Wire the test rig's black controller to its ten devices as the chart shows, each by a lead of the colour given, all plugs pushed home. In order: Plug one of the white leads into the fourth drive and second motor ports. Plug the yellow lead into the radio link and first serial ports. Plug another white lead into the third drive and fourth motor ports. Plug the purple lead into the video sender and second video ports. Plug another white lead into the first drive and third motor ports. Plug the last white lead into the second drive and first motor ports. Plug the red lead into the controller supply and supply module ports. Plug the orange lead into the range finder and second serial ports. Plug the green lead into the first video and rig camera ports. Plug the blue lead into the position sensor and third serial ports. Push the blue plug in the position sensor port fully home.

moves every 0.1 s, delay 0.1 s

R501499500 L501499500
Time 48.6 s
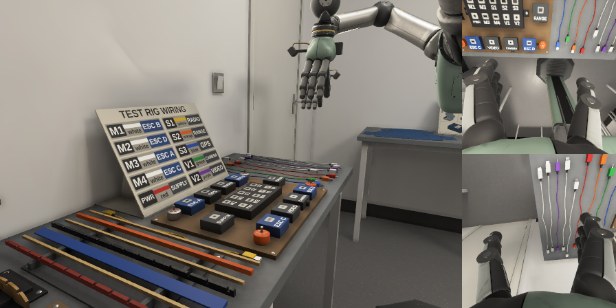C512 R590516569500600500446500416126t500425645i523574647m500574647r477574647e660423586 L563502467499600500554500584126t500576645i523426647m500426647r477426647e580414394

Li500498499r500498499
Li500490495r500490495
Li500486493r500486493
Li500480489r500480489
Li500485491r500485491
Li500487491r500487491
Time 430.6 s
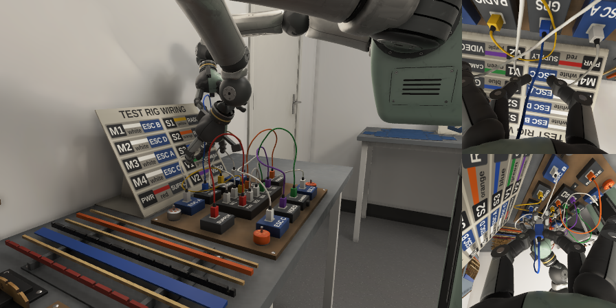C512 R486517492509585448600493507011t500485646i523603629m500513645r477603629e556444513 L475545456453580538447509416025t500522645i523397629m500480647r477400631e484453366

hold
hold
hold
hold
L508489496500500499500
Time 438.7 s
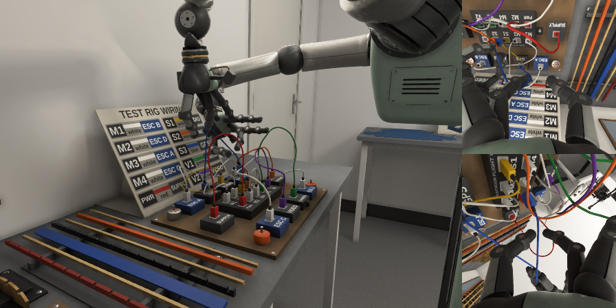C512 R501539448532548418583444500003t500490643i523603629m500510644r477603628e553475514 L482522426504600507445508417024t500522645i523397629m500480646r477400631e492434349

Rt500511495
hold
hold
hold
Lm500507498
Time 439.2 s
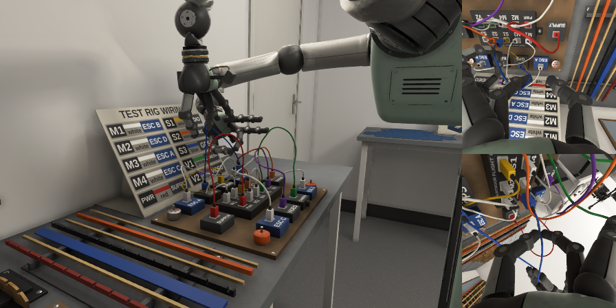C512 R501539448532548418583444500000t500493642i523603629m500510644r477604628e553475514 L483522426504600507445508417023t500522645i523397629m500481646r477400631e492434349

hold
Lm500506498
hold
Li500499499m500490501r500495495
Lm500485502
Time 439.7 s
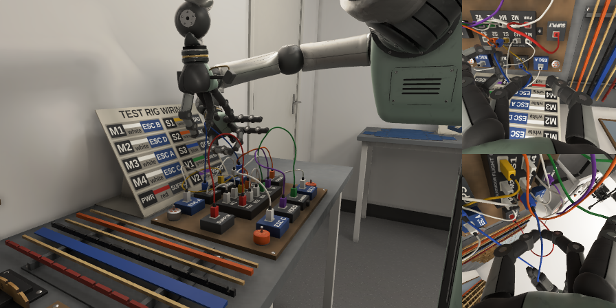C512 R501539448532548418583444500000t500493642i523603629m500510644r477604628e552475514 L483522426504600507445508417022t500522645i523397629m500482646r477400631e492434349

Lm500482503
Lm500482502
Lm500482500
R502499500 Lm500482499
Lm500484498
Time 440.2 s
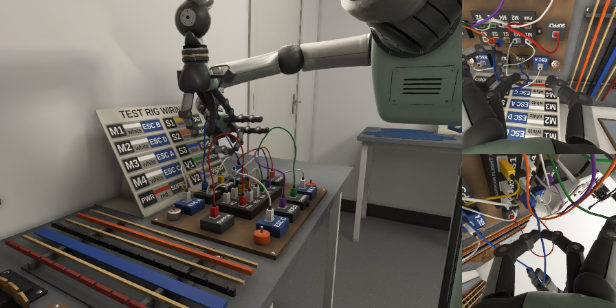C512 R502539447532548418583444500000t500493642i523603629m500510644r477604628e552475514 L483522426503600507445508417047t500522645i523397628m500457649r477398630e493433349

Lm500487498
hold
hold
hold
L503493500i500501501m500503500r500499499
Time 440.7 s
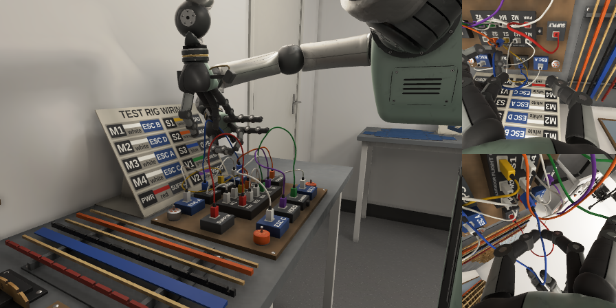C512 R502539447532548418583444500000t500493642i523603629m500510644r477604628e552475514 L483522426503600507445508417065t500522645i523397628m500440647r477398630e492434349

L504486499m500506500
L505480498500501501500m500509500e507486498
R503498500500499501500 L506476499501503501500m500511500e511480497
R505496501499498503500 L507471500503506502500m500511500e512482494
R506495502499497504500 L508468501504508502500m500511500e511488490
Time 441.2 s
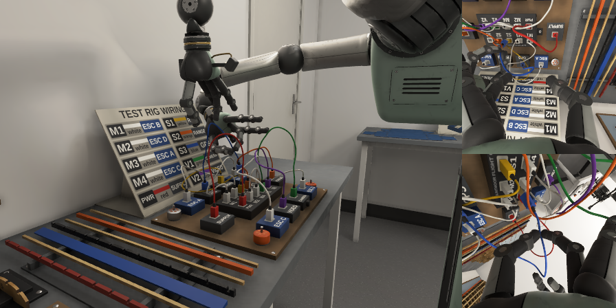C512 R502539448533548418583444500000t500493642i523603629m500510644r477604628e552475514 L484514425503600508444508418056t500522645i523397629m500448647r477399631e496428347

R507493503499495505500 L508468504506511503500m500511500e509492489
R508491503499494506500 L508472507507513504500m500512500e508494489
R507490504499493507500 L509479510508514504500m500512500
R506489504499493507500 L510486514508515504500m500512500
R505488504499493507500 L510492516508515504500m500512500
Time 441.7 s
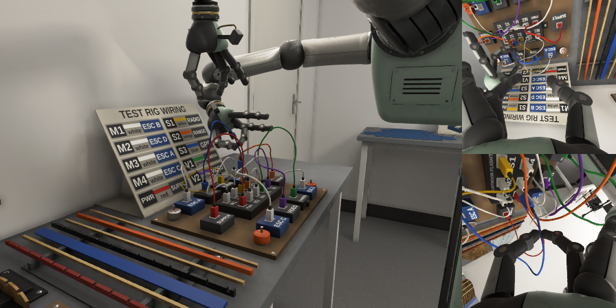C512 R505535449536550421588454510000t500493642i523603629m500510644r477604628e554469516 L488499429499598521425514435037t500522645i523397629m500467647r477400631e501424340

R504487504498493508500 L510496518508515504500m500508500
R504487504498493508500 L509498518509515505500t500492498i500502502m500510497r500499499
R503486504499493508500 L510498518509516505500t500499500i500499500m500502500r500498498
R502486505499493508500 L510498518509516504500m500501500
R502488507499492507500 L510498518509515504500t500503501m500500501r500496497
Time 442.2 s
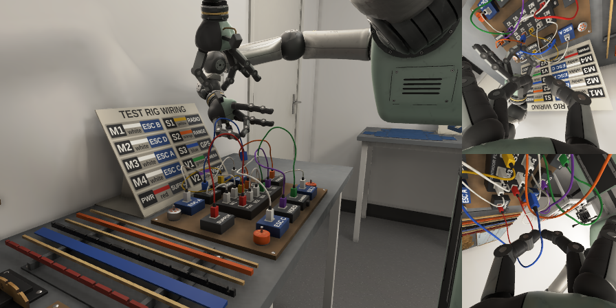C512 R506528451538554425592468523000t500493642i523603629m500510644r477604628e554460516 L493497439500593536409514462022t500519644i523397629m500479646r477400632e500427337

R500491510498492507500 L509498518508515505500
R499492512498493508500 L510498518508515505500r500498498
R499494515499493508500 L510498518508515504500t500501500m500501500
R498495517499493508500 L509498517508514504500
R497495516499493508500 L507498514507512503500
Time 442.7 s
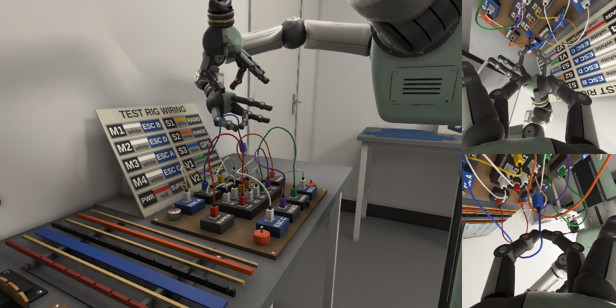C512 R505524458540558429591482537000t500493642i523603629m500510644r477604628e554452513 L497496449505587549401510492024t500521645i523398630m500480646r477398629e498431338

R498495515499493507500 L506498511506509502500
R499496513499494506500 L504498507504505501500
R500497511499496505500
L502499500
R501499502500499501500
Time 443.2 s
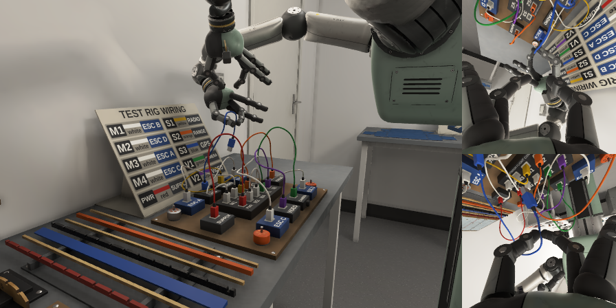C512 R503523465541561432588492546000t500493642i523603629m500510644r477604628e554448511 L499496453508583555400507503024t500522645i523398630m500480646r477398629e497433337

hold
hold
hold
hold
L502499501
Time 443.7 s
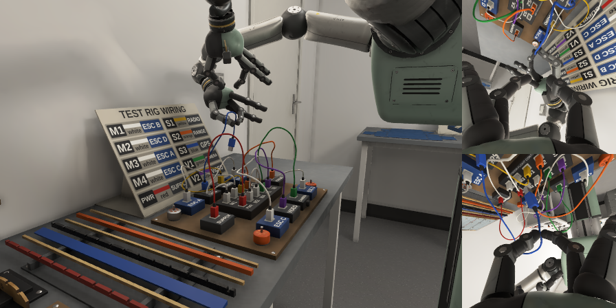C512 R503522465541561433588493547000t500493642i523603629m500510644r477604628e554447511 L499496453508583555400508503024t500522645i523398630m500480646r477398629e497433337

hold
hold
hold
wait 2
R502500501
hold
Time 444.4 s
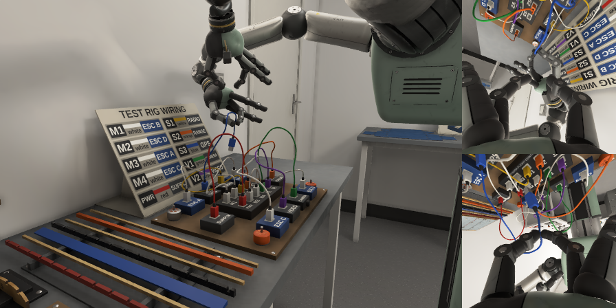C512 R503523465541561433588493547000t500493642i523603629m500510644r477604628e554447511 L499496453508583555400508503024t500522645i523398630m500480646r477398629e497433337

hold
hold
L502503498498503501500
L502506496496507501500
L501509494495509501500
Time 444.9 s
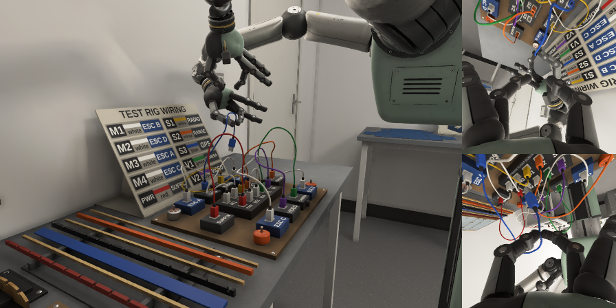C512 R503523465541561433588493547000t500493642i523603629m500510644r477604628e554447511 L499497452510585552401507508024t500522645i523398630m500480646r477398629e497432338

L501511492494510501500
L501512491494511502500
L501512492494511502500
L502510493494510501500
L502507495496508501500
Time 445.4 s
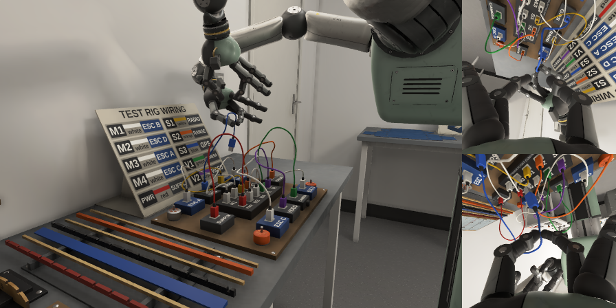C512 R503523465541561433588493547000t500493642i523603629m500510644r477604628e554447511 L499503447516590541403506525024t500522645i523398630m500480646r477398629e496432342

L502504498498504500500
L502501499499501500500
hold
hold
hold
hold
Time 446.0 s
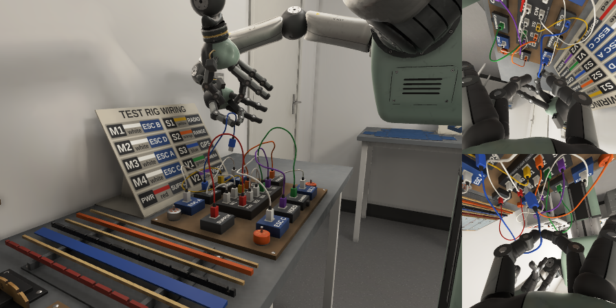C512 R503523465541561433588493547000t500493642i523603629m500510644r477604628e554447511 L499505446518591537405507530024t500522645i523398630m500480646r477398629e495431344

hold
L502504503e499498505
L503510505
L504514506
L504516507
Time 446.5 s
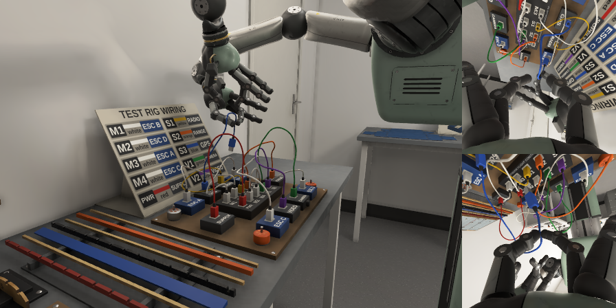C512 R503523465541561433588493547000t500493642i523603629m500510644r477604628e554447511 L499508448518591537405507530024t500522645i523398630m500480646r477398629e495431345

L504514507
L504511505
L503506503
hold
hold
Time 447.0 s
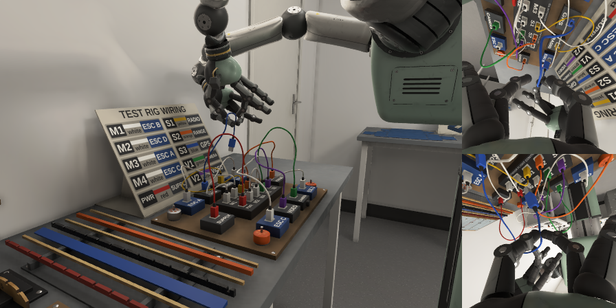C512 R503523465541561433588493547000t500493642i523603629m500510644r477604628e554447511 L500514450518591537405507530024t500522645i523398630m500480646r477398629e493433349

hold
hold
Lt500480495i500497497m500513497r500499499
Lt500477493m500516494
Lt500478493m500516494
Lt500487495i500497497m500515493
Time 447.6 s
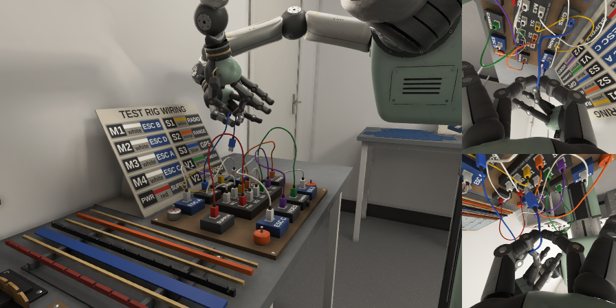C512 R503523465541561433588493547000t500493642i523603629m500510644r477604628e554447511 L500514450518591537405507530000t500507642i523398630m500490643r477397629e493433348

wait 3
Lm500515493
hold
hold
Rt500486503i500500499m500508504r500499501
Rt500479503m500513504
Rt500474503i500501499m500519504
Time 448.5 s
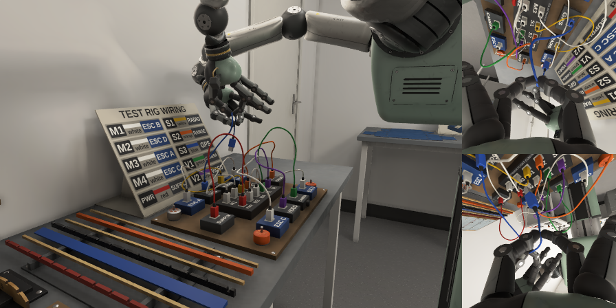C512 R503523465541561433588493547001t500492642i523602629m500510644r477604628e554447511 L500514450518591537405507530000t500506642i523398629m500490643r477397628e493433348

Rt500485501i500502498m500512501
Rt500495500m500504499
Rt500501500i500504497
hold
Ri500502498
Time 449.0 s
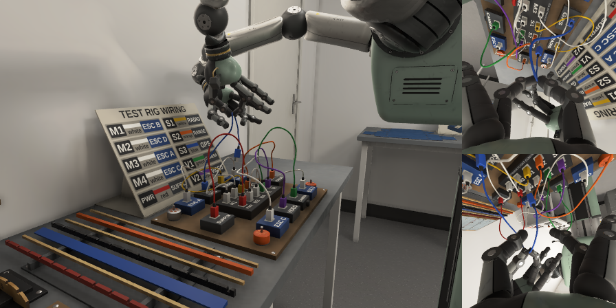C512 R503523465541561433588493547036t500472645i523600631m500525647r477603629e554447511 L500514450518591537405507530000t500506642i523398629m500490643r477397628e493433348

hold
hold
hold
hold
R501498502
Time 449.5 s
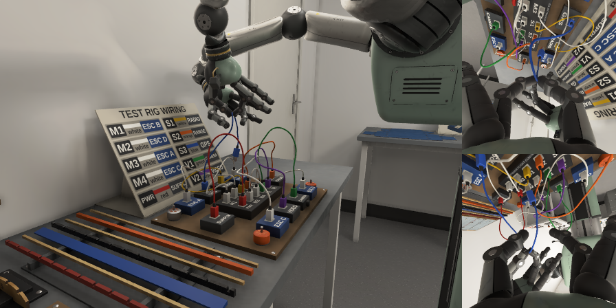C512 R503523465541561433588493547035t500473645i523602629m500525646r477603629e554447511 L500514450518591537405507530000t500506642i523397629m500490643r477397628e493433348

R501496504
R501494507
R501493510501501500500
R501493513502503501500
R502494515504504502500
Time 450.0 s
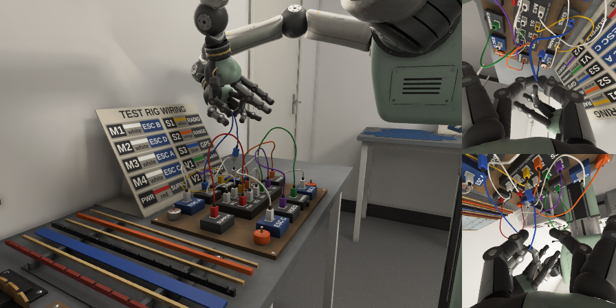C512 R502521468541562433588492546035t500473645i523602629m500525646r477603629e554446511 L500514450518591537405507530000t500506642i523397629m500490643r477397628e493433348

R502497515506506502500
R502500514509508503500
R502501514510510504500
R501501514510510504500
R501502513510510503500
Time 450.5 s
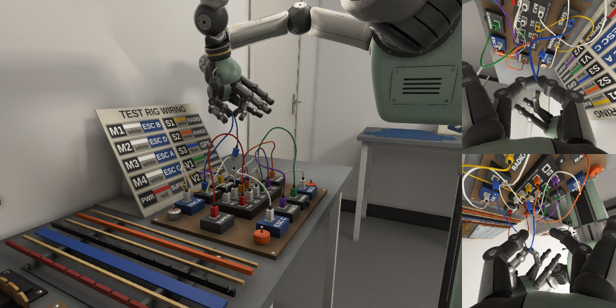C512 R502520476529572437594491533035t500473645i523602629m500525646r477603629e561442519 L500514450518591537405507530000t500506642i523397629m500490643r477397628e493433348

R501502512510509503500
R502501511509508503500e510501512
R502501509508507503500
R502501506506505502500
R501500503
